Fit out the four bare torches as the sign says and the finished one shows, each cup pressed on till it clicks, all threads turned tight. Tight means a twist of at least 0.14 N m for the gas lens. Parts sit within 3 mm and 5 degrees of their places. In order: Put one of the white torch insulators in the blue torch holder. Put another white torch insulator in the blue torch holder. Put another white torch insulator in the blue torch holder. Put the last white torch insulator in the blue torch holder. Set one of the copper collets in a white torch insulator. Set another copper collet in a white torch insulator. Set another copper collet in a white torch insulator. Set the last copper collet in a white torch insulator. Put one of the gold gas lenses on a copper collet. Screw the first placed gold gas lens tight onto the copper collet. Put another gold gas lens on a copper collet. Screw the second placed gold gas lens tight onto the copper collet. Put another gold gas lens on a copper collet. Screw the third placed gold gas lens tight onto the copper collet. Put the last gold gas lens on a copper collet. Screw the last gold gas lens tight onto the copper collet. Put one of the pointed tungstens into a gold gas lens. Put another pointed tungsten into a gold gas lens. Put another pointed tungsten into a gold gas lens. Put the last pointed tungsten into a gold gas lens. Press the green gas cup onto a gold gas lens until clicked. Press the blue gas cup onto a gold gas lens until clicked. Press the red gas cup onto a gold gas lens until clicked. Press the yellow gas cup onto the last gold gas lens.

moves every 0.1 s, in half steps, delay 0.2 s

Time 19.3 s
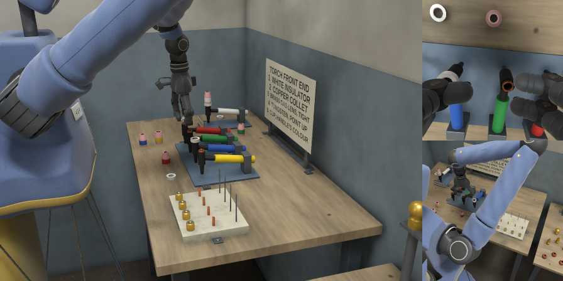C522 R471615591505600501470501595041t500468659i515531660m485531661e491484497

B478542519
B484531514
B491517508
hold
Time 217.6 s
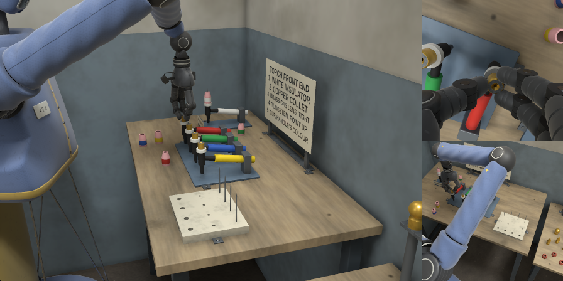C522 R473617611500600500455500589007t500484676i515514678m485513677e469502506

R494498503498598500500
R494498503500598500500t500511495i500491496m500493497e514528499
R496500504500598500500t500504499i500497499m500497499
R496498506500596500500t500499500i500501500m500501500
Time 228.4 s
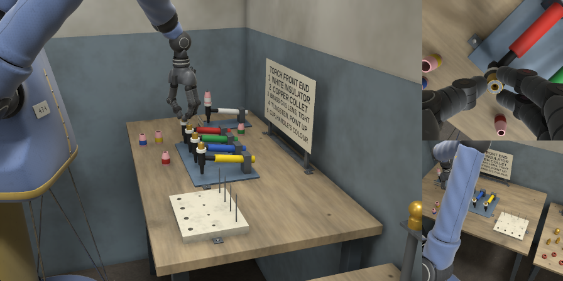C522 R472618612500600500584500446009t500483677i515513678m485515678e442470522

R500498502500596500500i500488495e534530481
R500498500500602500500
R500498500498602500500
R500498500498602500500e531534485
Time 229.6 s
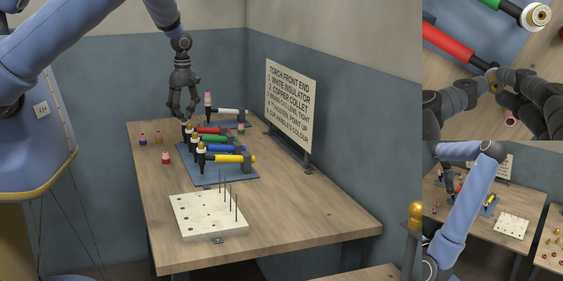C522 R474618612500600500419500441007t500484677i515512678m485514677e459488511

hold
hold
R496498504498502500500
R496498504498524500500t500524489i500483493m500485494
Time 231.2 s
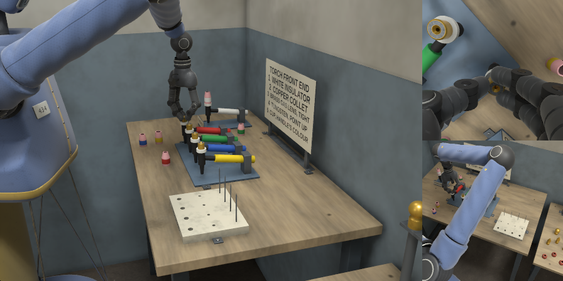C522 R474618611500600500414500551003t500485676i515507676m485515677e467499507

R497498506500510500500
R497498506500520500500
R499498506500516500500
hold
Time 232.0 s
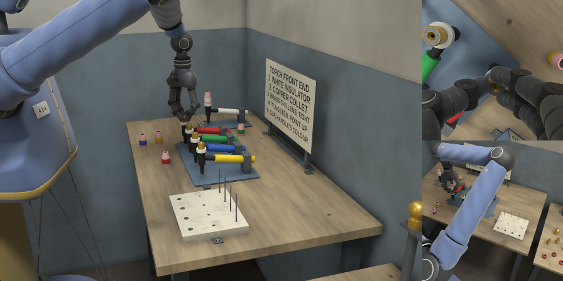C522 R474618611499600500420499560002t500486676i515506676m485516677e468500506

Ri500485493m500473487
R498498502
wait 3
Rt500530483i500486493
Rt500515493i500493497m500487495
Rt500499500i500500501m500499500
Rt500498500i500502500m500501500
Rt500497500i500503500m500502500
Rt500497500i500504500m500503500
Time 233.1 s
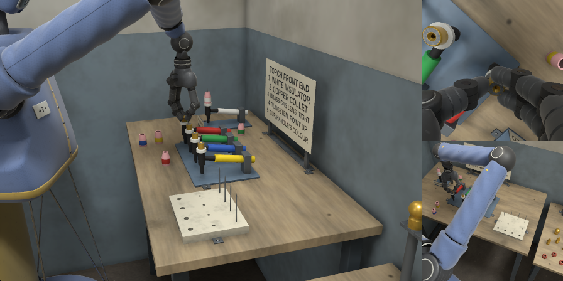C522 R473618611499600500420499560006t500484677i515507677m485518678e468500506

Rt500492500i500514501m500508500
Rt500492500i500519501m500510500
Ri500520501m500510499
Ri500511501m500502500
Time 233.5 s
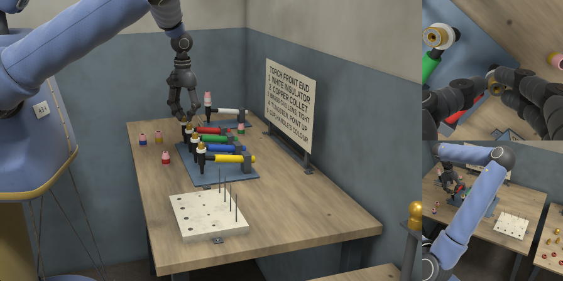C522 R474618611499600500420499560021t500477677i515517677m485525678e468500506

Ri500502501m500497500
Ri500497500
Ri500496500
Ri500498500
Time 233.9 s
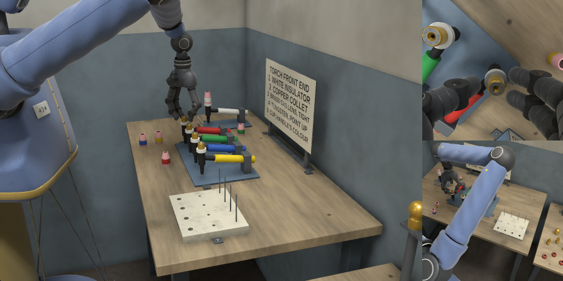C522 R474618611499600500420499560030t500475676i515528678m485527678e468500506

hold
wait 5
R497500506500458498500
R497500510500418498500t500502500i500498500m500498500
R497498510500404500500t500505500i500496500m500495500e481470516
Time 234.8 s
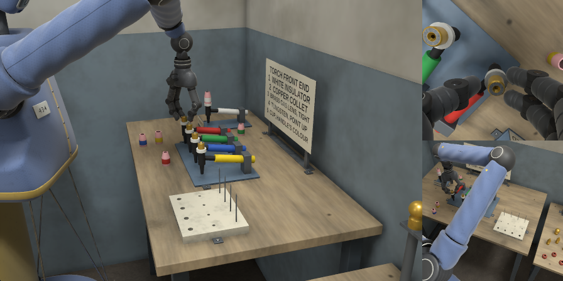C522 R474618611500600500414500550028t500474676i515525678m485525678e467499506

R499498506500404500500i500496500
R498496504500426500500t500505500i500496500m500495500
R498498502500466500500t500505500i500496500m500495500
Ri500496500m500495500
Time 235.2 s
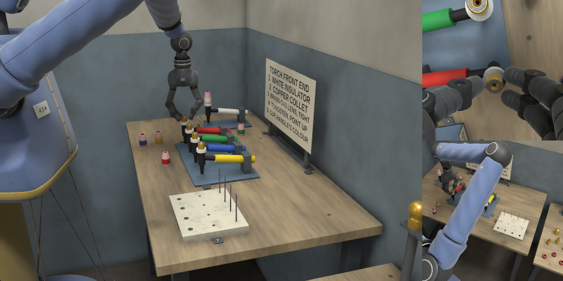C522 R474618612500600500400500492020t500479676i515522678m485521678e464494509

R498498502500500500500t500499500i500496500m500495500
R498498502t500499500i500496500m500495500
Ri500496500m500495500
R498498502500508500500i500495500m500499500
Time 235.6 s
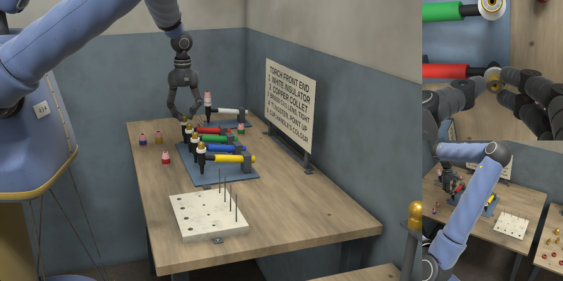C522 R474618612500600500401500484013t500480677i515517678m485515678e463493509

R498498504500520500500t500505499i500497499m500496499
R500498504500526500500t500515494i500490496m500490495
R500498504500528500500t500522490i500485493m500484493
R498498504500530498500t500525487i500480490m500482491
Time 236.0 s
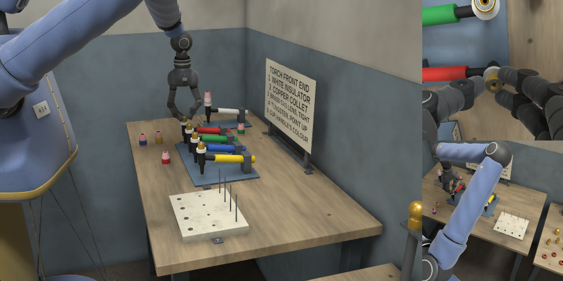C522 R473618612500600500400500493010t500481677i515515678m485513678e464494509

R496496502498530498500t500520490i500483492m500486494
R496496502498528500500t500523488i500480491m500487494e504504500
R496496502500528500500t500526486i500479490m500486493
R496496502500524500500t500529484i500476489m500483492
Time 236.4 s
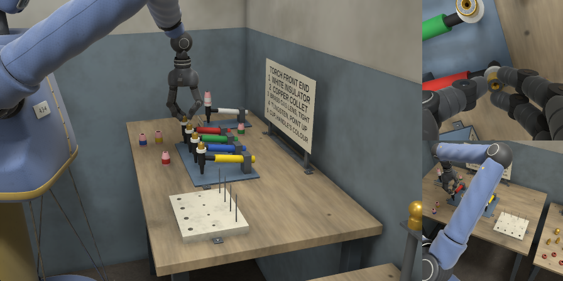C522 R474618612500600500401500517005t500484676i515514677m485508676e465496509

R496496502500518500500
R498498502500494500500i500478489
Rm500482491
hold
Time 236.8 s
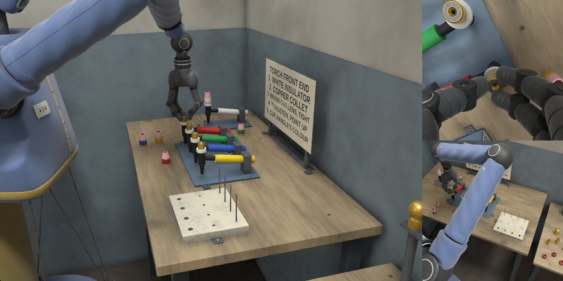C522 R474618612500600500404500528004t500484675i515513677m485509676e466497508

hold
hold
R498498502500514500500
R498498502500524500500
R498498504500518498500
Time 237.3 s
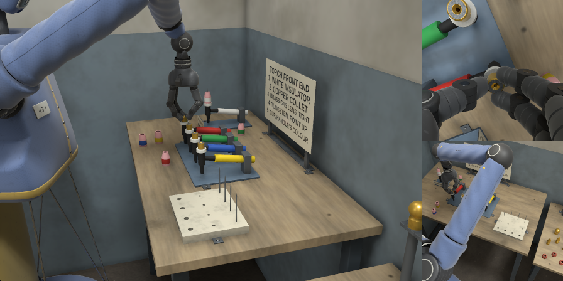C522 R474618612500600500403500524004t500484675i515513677m485509676e466497508

hold
R498498504
hold
R498498502500500500500
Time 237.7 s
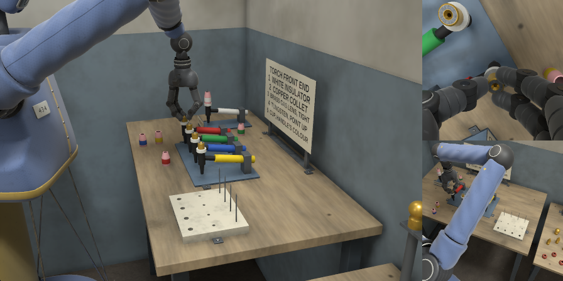C522 R474618612500600500406500534004t500485675i515513677m485510676e467498508

hold
hold
hold
R498498502500500500500
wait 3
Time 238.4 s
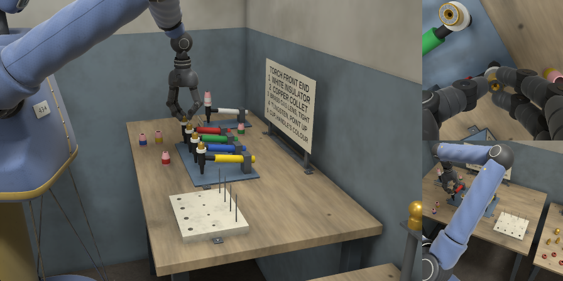C522 R474618612500600501405500533004t500485675i515513677m485510676e467498507

Rt500527486m500482492
Rt500513494i500490495m500491496
Rt500499500i500500501m500500501
Rt500498500i500502500m500501500
Rt500498500i500503500m500502500
Rt500497499i500504499m500504499
Rt500493500i500509500m500511500
Rt500491501i500509500m500514501
Rt500495502i500508501m500514502
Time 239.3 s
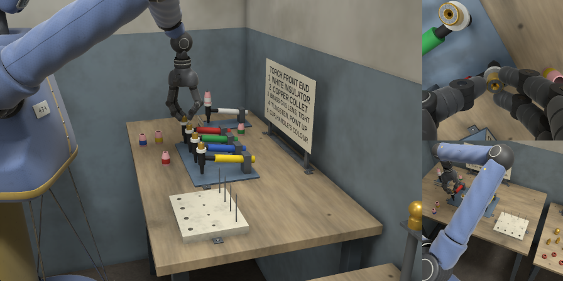C522 R474618612500600501406500533011t500481675i515516677m485512676e467498507

Rt500498501i500503501m500506501
Rm500501501
R498488504498502500500m500498500
R498472504t500501500m500500501
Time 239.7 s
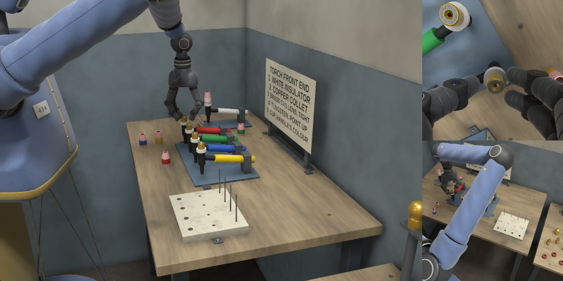C522 R474618612500600501406500533029t500474677i515525678m485526678e467498507

R498460500t500505500i500495500m500495500
R501458490
R511462467500504500500t500505500i500495500m500494500
R519470437500508500500t500501500i500499500m500499500
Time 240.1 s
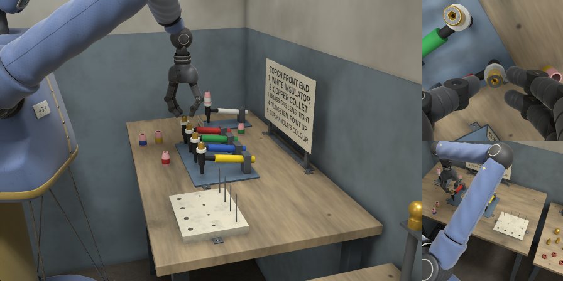C522 R474614612500600500406500534027t500475677i515524678m485525678e465496507

R527480414500514500500t500509497i500493498m500493498e491494415
R530486404500520500500t500501500i500499500m500499500e490498407
R531490400500524500500t500511496i500491497m500491497e490504405
R531492400500524500500t500497501i500501500m500501500e490508407
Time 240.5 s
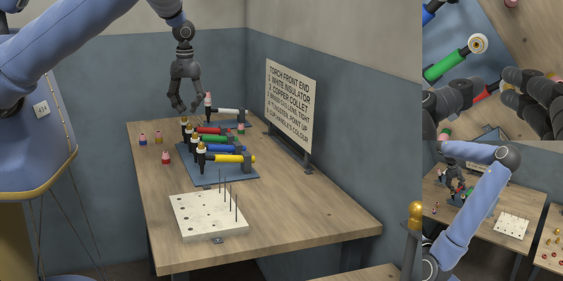C522 R479607597500600500409500541013t500483675i515518677m485518677e462493489

R531496400498524500500i500501501m500500501e483502412
R533498400498524500500e464480423
R531498400500524500500e462482424
R531498400500524500500t500499501e471500419
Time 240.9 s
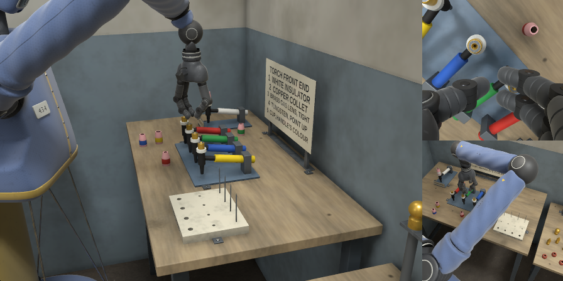C522 R485606577500600501416500555010t500483675i515516677m485516677e460493473

R533502400500524500500e479514420
R533504400498524502500e479518422
R530502402498524500500e476518426
R531504400498524500500e474520426
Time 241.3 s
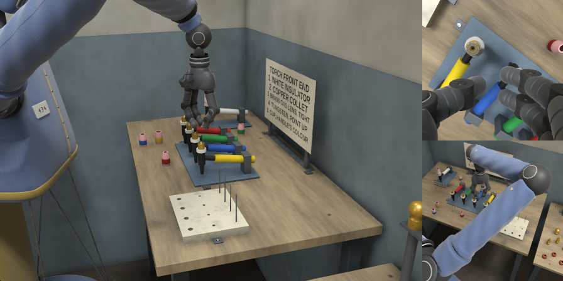C522 R492607555500600502428499569014t500481677i515518678m485517678e452492456

R531504400500524500500e472520427
R531504400500524500500
R530504402498524500500
R530506402498522500500
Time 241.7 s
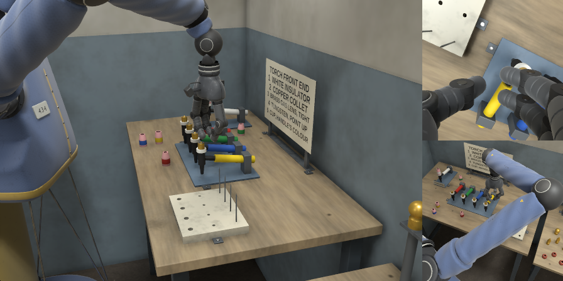C522 R499608533499600502441498581014t500481677i515518678m485517678e446496439

R532508402498522500500e473522445
R533508400498524500500e472520449
R531508400498524500500e474522452
R531510400498524500500e476526452
